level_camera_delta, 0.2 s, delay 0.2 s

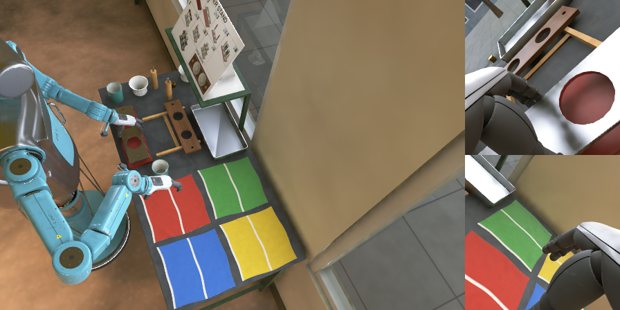R -129 1236 543, 0 100 0, 92 0 39, 96, tips 15 -12 123, 21 106 124, 4 106 125. L -325 1449 931, 1 100 1, -92 2 -39, 83, tips 15 1 125, 21 -97 126, 4 -98 125. Base. Camera 1500, 9 86 50, 99 -10 0

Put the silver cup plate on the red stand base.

R500500500 L500510500500500500485t502455495i499529500m500515500 B500500500
